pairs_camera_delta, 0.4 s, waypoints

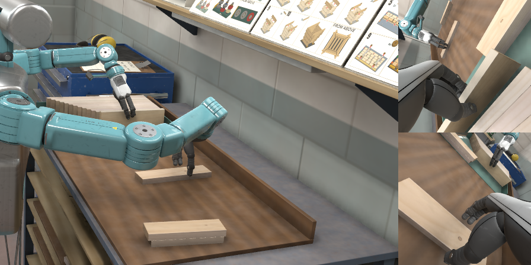R -47 100 1812, -10 95 30, -46 -31 83, 69, tips 15 5 124, 21 88 126, 4 88 125. L -251 -65 2158, 22 87 43, -42 -31 85, 12, tips 15 -33 124, 21 -59 126, 4 -60 125. Base. Camera 696, 10 -95 -31

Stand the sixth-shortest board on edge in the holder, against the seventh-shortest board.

R: position x=-1 y=+13 z=+5 rotation rx=+0.1 ry=+0.0 rz=-0.1 grip=-1 thumb thumb_x=+0 thumb_y=+0 thumb_z=+0 index index_x=+0 index_y=+0 index_z=+0 middle middle_x=+0 middle_y=+1 middle_z=+0 | L: position x=+6 y=+12 z=+11 rotation rx=+0.0 ry=+0.5 rz=+0.2 grip=-12 thumb thumb_x=+2 thumb_y=-17 thumb_z=-6 index index_x=-1 index_y=+12 index_z=-5 middle middle_x=+0 middle_y=+5 middle_z=-2 | base forward=+0 left=+0 turn_left=+0.0
